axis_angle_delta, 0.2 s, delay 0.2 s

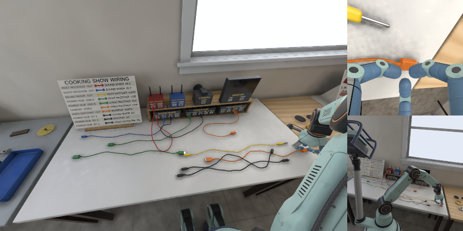R 277 -545 30, -5 -38 -92, -13 -91 39, 13, tips 0 -15 132, 13 7 133, -13 7 133. Base. Head -8 45. Camera 61 198 596, 70 -10 -71, -14 -99 0

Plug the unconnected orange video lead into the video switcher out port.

position: 0.0 -0.1 -0.7; rotation: -0.49 0.08 -0.87 1.4; gripper: 1.3; thumb: 0.0 0.0 0.0; index: 0.0 0.1 0.0; middle: 0.0 0.0 0.0
head: 0.0 0.1
